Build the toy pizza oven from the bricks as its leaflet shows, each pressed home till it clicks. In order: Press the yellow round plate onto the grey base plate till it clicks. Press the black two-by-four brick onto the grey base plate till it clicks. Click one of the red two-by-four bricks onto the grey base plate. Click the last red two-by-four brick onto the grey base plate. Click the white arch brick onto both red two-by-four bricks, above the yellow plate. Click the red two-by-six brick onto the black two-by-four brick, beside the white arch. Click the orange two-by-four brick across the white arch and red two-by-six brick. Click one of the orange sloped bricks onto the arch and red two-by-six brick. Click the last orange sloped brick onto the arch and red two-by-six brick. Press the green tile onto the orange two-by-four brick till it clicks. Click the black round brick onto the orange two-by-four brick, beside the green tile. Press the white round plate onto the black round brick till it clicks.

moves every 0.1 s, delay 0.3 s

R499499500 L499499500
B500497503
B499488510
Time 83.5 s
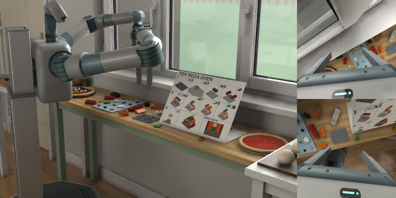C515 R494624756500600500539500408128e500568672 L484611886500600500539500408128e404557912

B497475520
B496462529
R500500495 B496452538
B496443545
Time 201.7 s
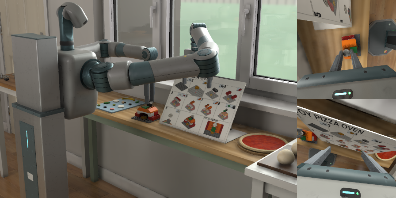C515 R559617729500600500580500440128e556573648 L501653780500600500434500425030e434585833

L499486500
L498475504
L493472521
L487476542
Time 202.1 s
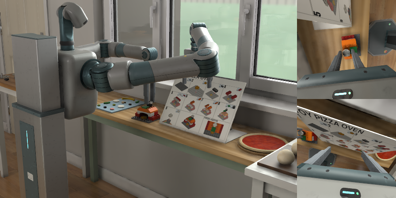C515 R559617729500600500580500440128e556573648 L501653780500600500434500425038e434586833

L482486559
L480494565500500500540e460500527
L482500559500500500540e466503522
L486502547500500500540e472503517
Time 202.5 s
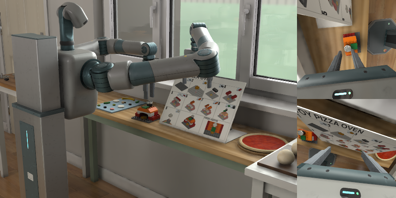C515 R559617729500600500580500440128e556573648 L500646785500600500434500425038e431582835

L491502530500500500540e483503510
L495500515501500500535
hold
L498499501
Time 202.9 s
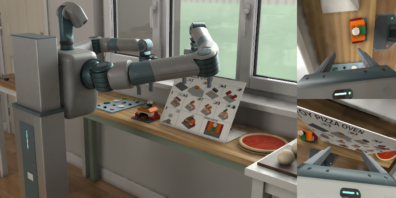C515 R559617729500600500580500440128e556573648 L495645804500600499434500425093e419582843

L498499500500500500500
hold
hold
hold
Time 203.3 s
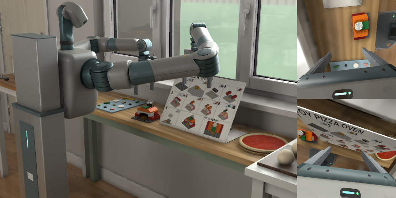C515 R559617729500600500580500440128e556573647 L494645808500600500434500425128e417582845

hold
hold
hold
hold
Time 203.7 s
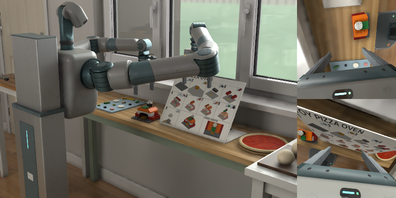C515 R559617729500600500580500440128e556573647 L494645808500600500434500425128e416582845

hold
hold
hold
hold
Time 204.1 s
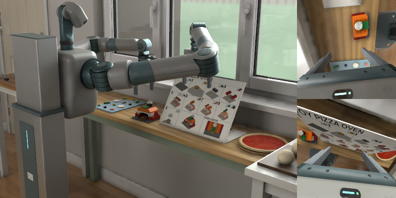C515 R559617729500600500580500440128e556573647 L494645808500600500434500425128e416582845

hold
hold
hold
hold
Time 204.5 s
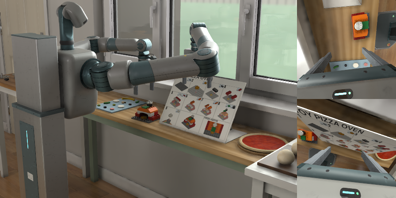C515 R559617729500600500580500440128e556573647 L494645808500600500434500425128e416582845

done
